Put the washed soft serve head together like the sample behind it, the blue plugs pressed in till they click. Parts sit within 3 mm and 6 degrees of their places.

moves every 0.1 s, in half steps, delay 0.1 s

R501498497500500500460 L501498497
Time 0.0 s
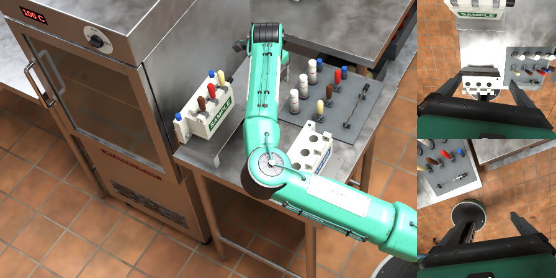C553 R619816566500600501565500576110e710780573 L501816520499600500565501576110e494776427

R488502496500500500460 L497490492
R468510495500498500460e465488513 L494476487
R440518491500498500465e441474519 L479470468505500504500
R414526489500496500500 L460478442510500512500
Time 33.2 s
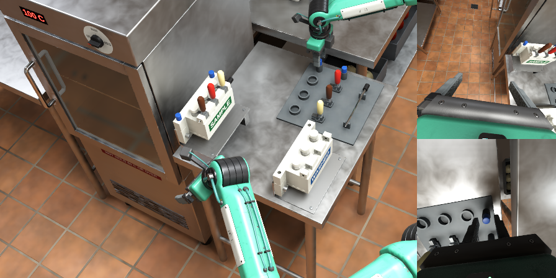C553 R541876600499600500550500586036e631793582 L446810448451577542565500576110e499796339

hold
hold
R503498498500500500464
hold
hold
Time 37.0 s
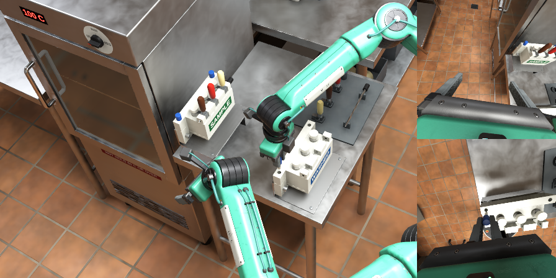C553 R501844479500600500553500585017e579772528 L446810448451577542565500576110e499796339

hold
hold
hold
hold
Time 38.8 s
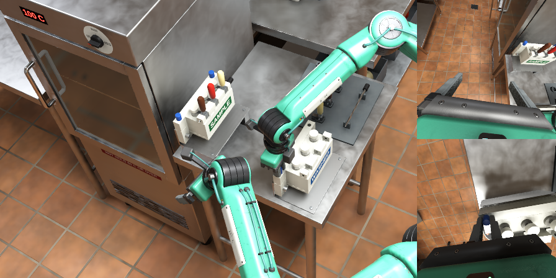C553 R500856479500600500553500585017e577778528 L447809448451577542565500576110e499796339

hold
hold
R504514502
R504506502
R504498502
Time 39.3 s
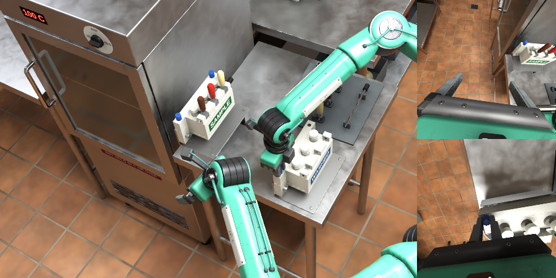C553 R500856479500600500553500585017e577778528 L447810448451577542565500576110e499796340

R504494502
R504492502
hold
hold
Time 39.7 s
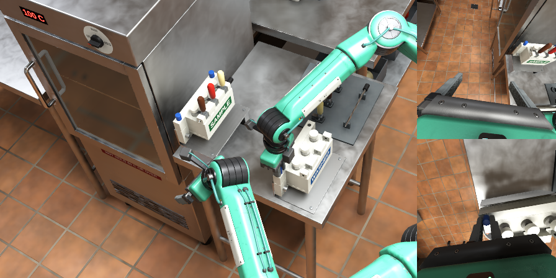C553 R500856479501600500553500585017e577778528 L446810448451577542565500576110e499796340

R504492502500500500520
hold
hold
hold
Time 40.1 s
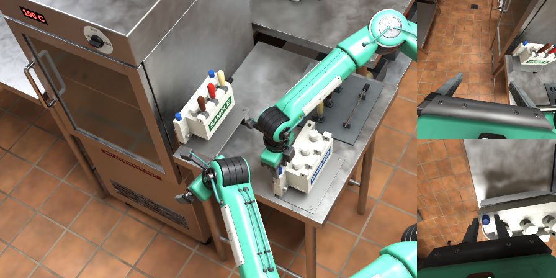C553 R501855479500600500553500585037e577777529 L447809448451577542565500576110e499796339

hold
hold
hold
R504476500
R505452504
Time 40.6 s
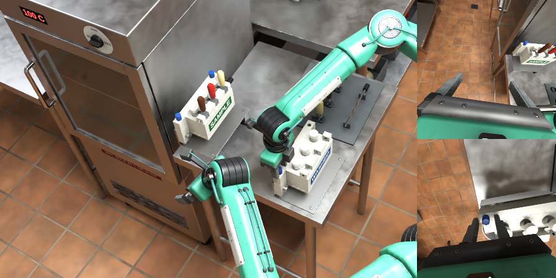C553 R501855479501600500553500585037e577777528 L446810448451577542565500576110e499796339

R516440525e520466513
R530448550
R546466578
R555484596500498500500
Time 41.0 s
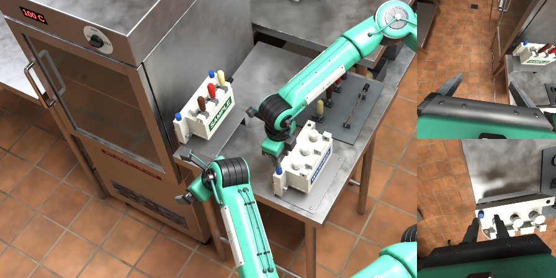C553 R503845484500600500553499585037e582771532 L446810448451577542565500576110e499796339

R560498604
R560506604e562494577
R562510603e564498573
R562510603500500500500e566500569
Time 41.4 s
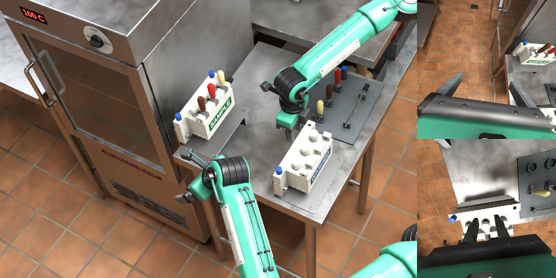C553 R514844504500600500552500585037e595768549 L447810448451577542565500576110e499796339

R562510603e570506567
R560508604e571508561
R560510604500498500500e570512557
R560510604e573514553
